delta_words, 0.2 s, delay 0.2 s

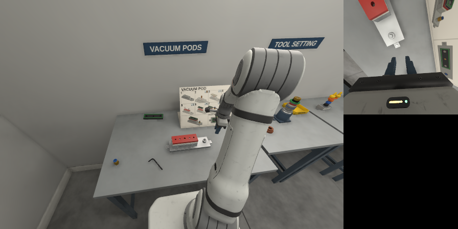R 282 578 501, -1 100 0, 18 1 98, 26. Base. Camera 691, 0 67 75, 100 0 0

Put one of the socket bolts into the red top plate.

R right 109 down 16 away 19 cw 10 B500500500
